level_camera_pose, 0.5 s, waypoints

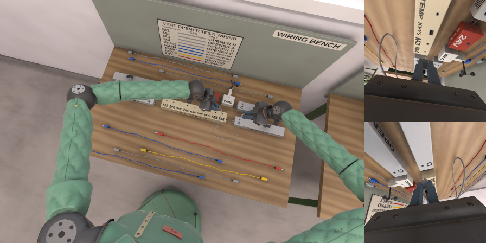R 333 1151 362, -57 81 13, -25 -1 -97, 13. L 176 1147 407, 56 82 -14, 25 0 97, 13. Base. Camera 1265, 0 96 28, 100 0 0
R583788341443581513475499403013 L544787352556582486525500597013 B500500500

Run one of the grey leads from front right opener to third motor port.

R583788341443581513475499403000 L543788352556582486525500597000
